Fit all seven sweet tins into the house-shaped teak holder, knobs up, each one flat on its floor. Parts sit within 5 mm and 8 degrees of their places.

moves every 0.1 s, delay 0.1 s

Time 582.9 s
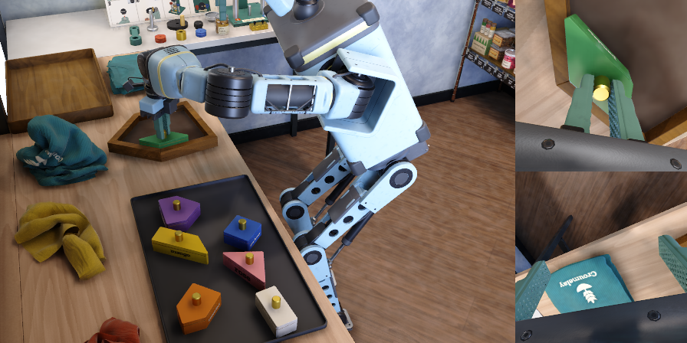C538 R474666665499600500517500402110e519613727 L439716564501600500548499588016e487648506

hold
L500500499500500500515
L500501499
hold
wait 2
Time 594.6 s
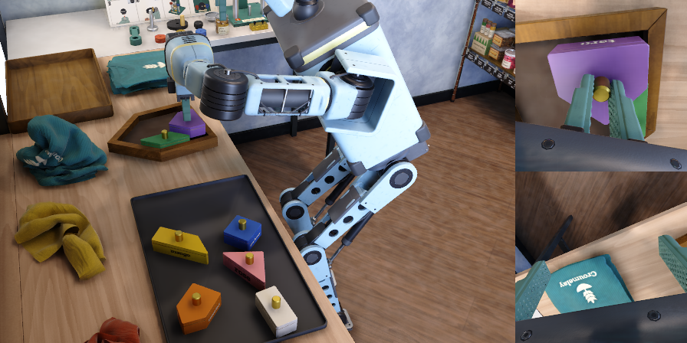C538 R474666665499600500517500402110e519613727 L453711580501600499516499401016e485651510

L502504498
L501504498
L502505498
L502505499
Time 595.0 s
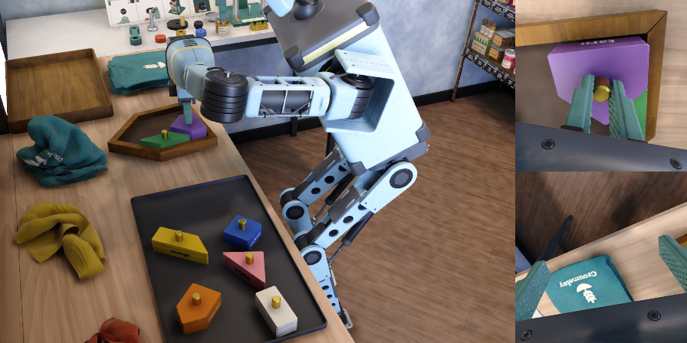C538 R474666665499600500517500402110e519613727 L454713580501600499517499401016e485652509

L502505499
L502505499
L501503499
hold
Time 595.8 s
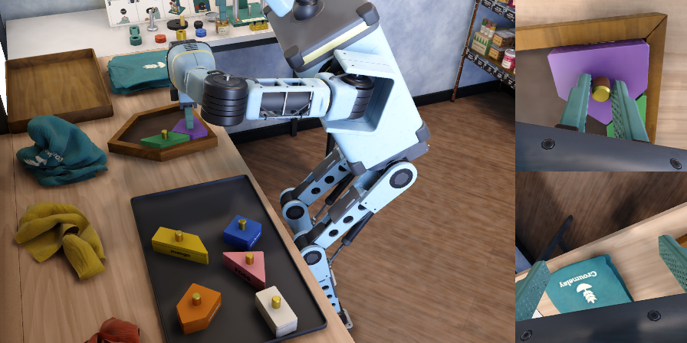C538 R474666665499600500517500402110e519613727 L455716579501600500516499401029e485654508

hold
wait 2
L500486500
L501474499
L503475493500499500500
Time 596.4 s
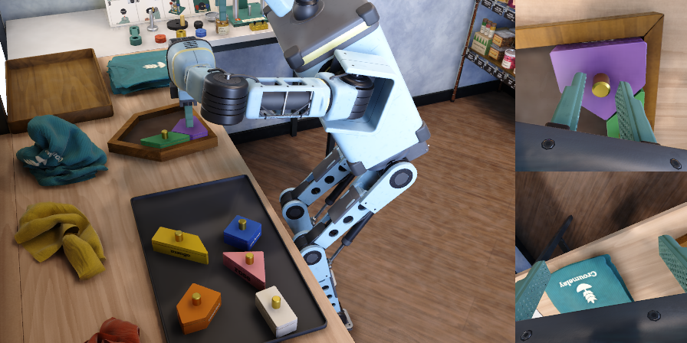C538 R473666665499600500517500402110e519613727 L455712579500600499516499401031e485653508

L506483484500497500500
L511491470500495500500e517492472
L515494457500494500500
L519498448500493500500
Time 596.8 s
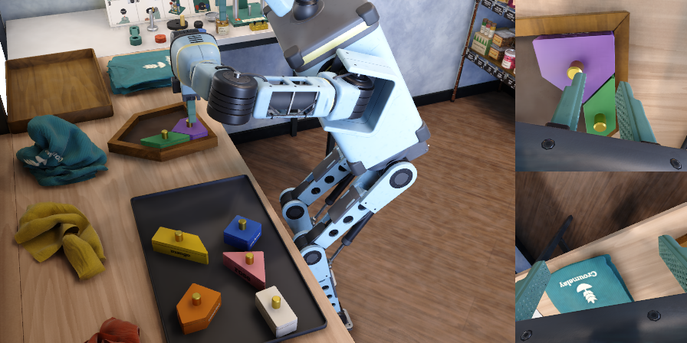C538 R473666665499600500517500402110e519613727 L459706570500600500522499402031e490648502

L521499444500492500500
L522500442500492500500e543504453
L521500442500492499500
L521500442500491499500
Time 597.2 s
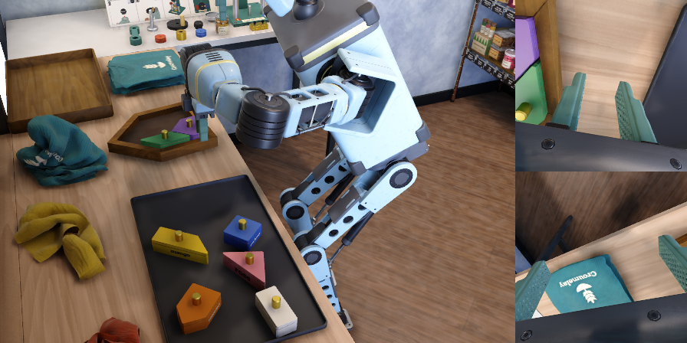C538 R474666665499600499517500402110e519613727 L468705546500600500533500405031e506650482

L521501443500491500500
L521500442499492500500
L522500442499492499500e555511475
L522500442499492499500
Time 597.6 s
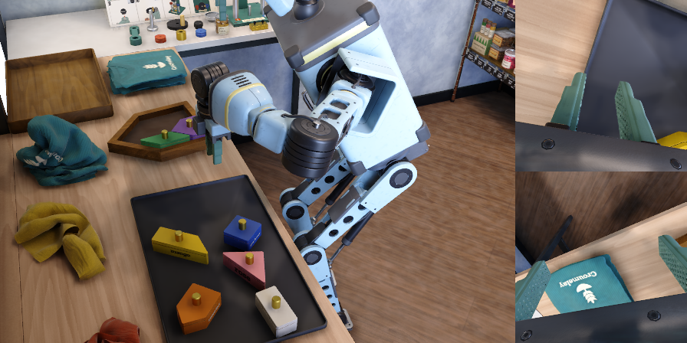C538 R474666665499600500517500402110e519613727 L478705522500600500544500410031e528656467

L522500442500491500500
L521500442500491500500
L521500442499492500500
L519502447499493499500
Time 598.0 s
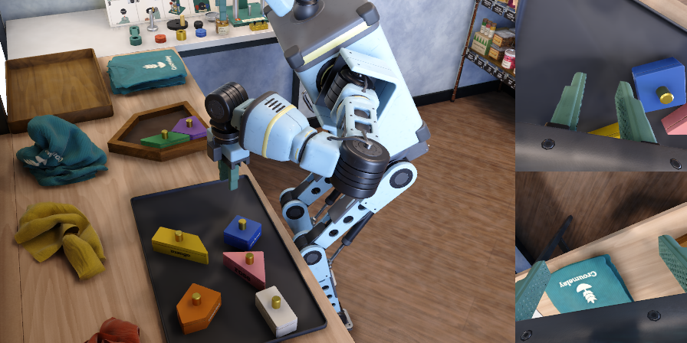C538 R474666665499600500517500402110e519613727 L488705497500600501556501417031e552662461

L517504452499493499500
L513506464499495500500
L508508478500497500500
L503506490500498500500
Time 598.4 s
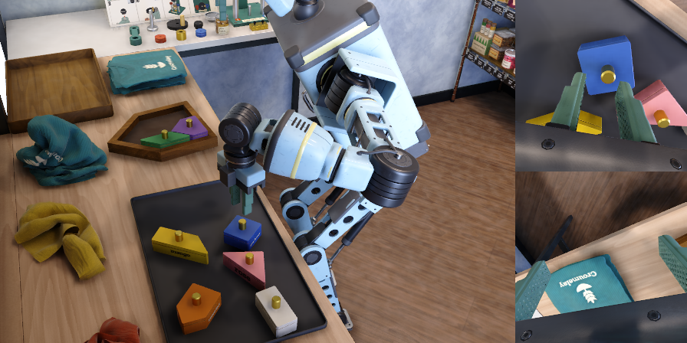C538 R474666665499600500517500402110e519613727 L495707479500600500562500422031e567668461

hold
L500500500
hold
L500501500
L499506500
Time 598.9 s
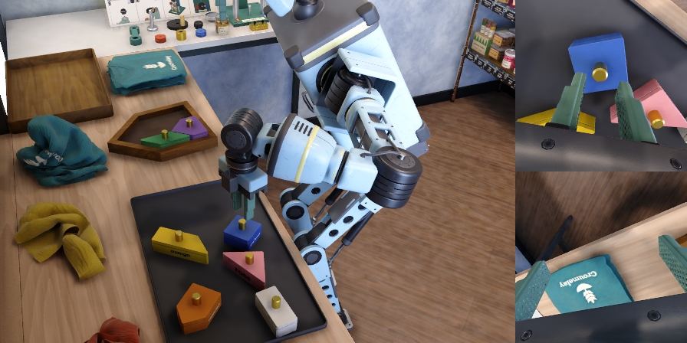C538 R474666665499600500517500402110e519613727 L496708477500600500563500423031e569669461

L499512500
L500517500500501500500
L500519500
L500518500
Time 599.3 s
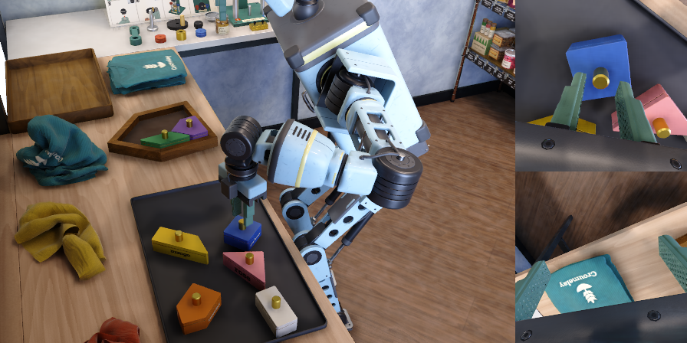C538 R474666665499600500517500402110e519613727 L495714478501600500563500422031e570669461

L500513500
L500507500
hold
hold
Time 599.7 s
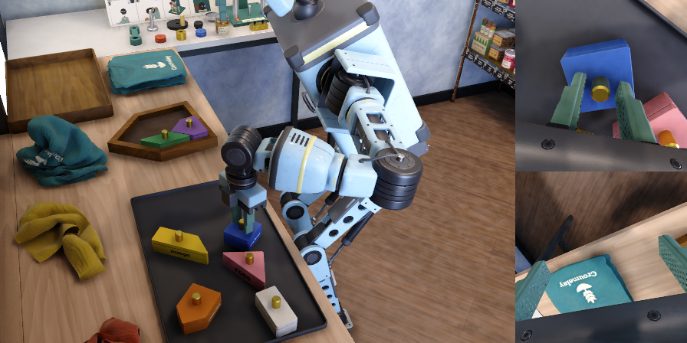C538 R474666665499600500517500402110e519613727 L495719478501600500563500422031e570670461

hold
L499500500500500500482
hold
hold
hold
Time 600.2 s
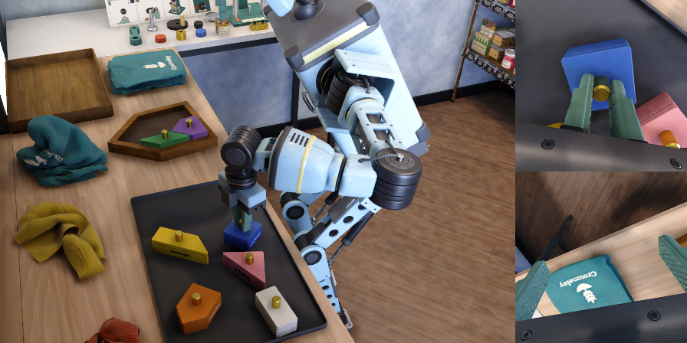C538 R474666665499600500517500402110e519613727 L495719478501600500563500422016e570669461

hold
L500500500500500500496
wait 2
L500482500
L500464501
L496455507
L490458514500499499500
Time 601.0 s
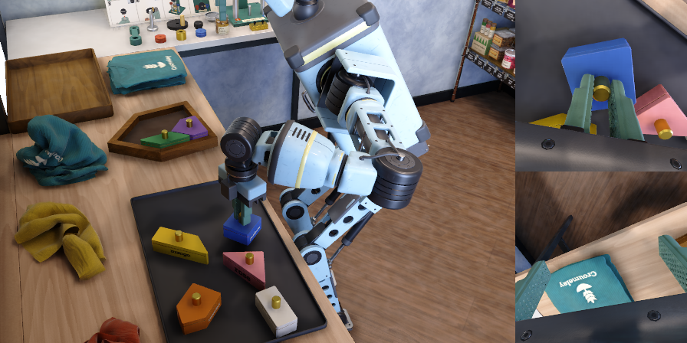C538 R474666665499600500517500402110e519613727 L495711478500600500563500422016e569669461

L480468525
Re499500500 L471480536500498500500e459480502
L465491544500497500500e454477505
L462497547
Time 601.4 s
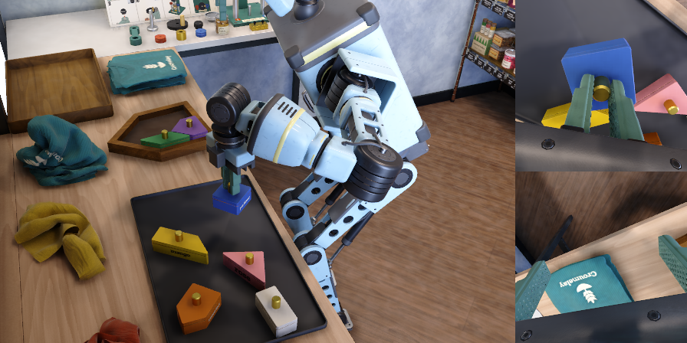C538 R474666665499600500517500402110e519613727 L487698487501600500564499423016e556663460

L461501549500498500500
L461500549500497501500
L461499549500497501500e449483522
L461500549500497501500
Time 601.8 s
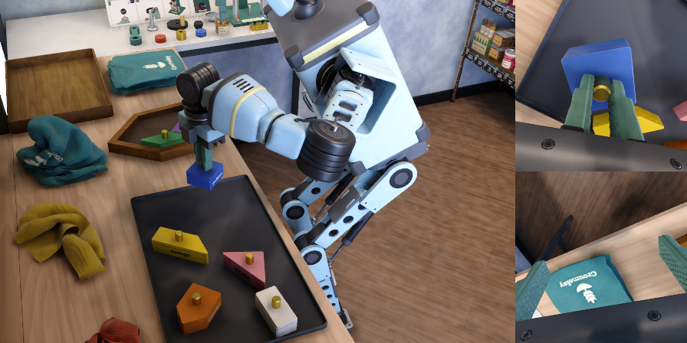C538 R473666665499600500517500402110e518613727 L470697507501600499567499426016e533655466

L461500549
L462500549501498500500
L461499548501497501500
L461500549500497501500e458492542
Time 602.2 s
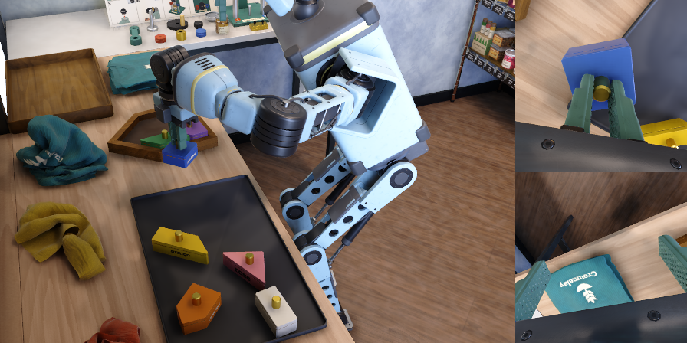C538 R474666665499600500517500402110e519613727 L453697528501600499570499428016e511650478

L462500549500498501500e461491546
L462499548500498500500
L461499548500497500500
L461501547500497501500
